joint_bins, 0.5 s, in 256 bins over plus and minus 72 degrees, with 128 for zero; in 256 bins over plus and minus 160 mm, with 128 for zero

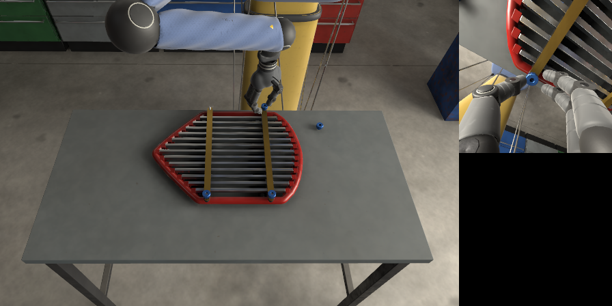R joints 78 25 -125 136 -69 -36 -100, 347 -103 925, 0 0 -100, 48 -88 0, 29, tips 0 -28 178, 15 23 178, -15 23 178. Torso joints 940. Base. Camera 1266 -231 1881, -59 1 -81, -1 100 1

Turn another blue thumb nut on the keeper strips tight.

130 137 127 128 132 129 117 39 128 131 127 128 128 128 128 128 128 128 128 128 128
